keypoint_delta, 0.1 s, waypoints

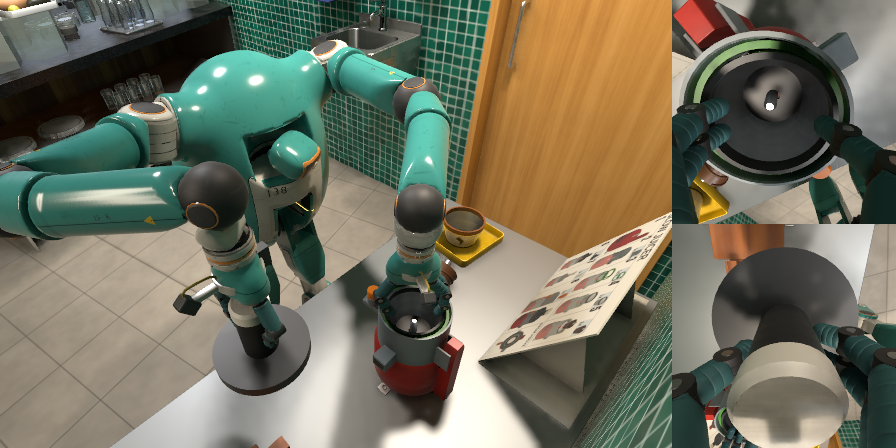R -141 480 340, 0 100 0, -72 0 69, 43, tips 0 -30 145, 12 30 146, -12 30 146. L 99 602 454, 0 100 1, -99 0 -11, 67, tips 0 33 145, 12 -51 147, -12 -52 147. Base. Camera 802, -4 65 76, 100 6 0

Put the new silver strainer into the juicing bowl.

R500500501490499510511499489t500532487i500471489m500472491 L502500500508501502493500499t500504500i500515500m500516500 B500500500
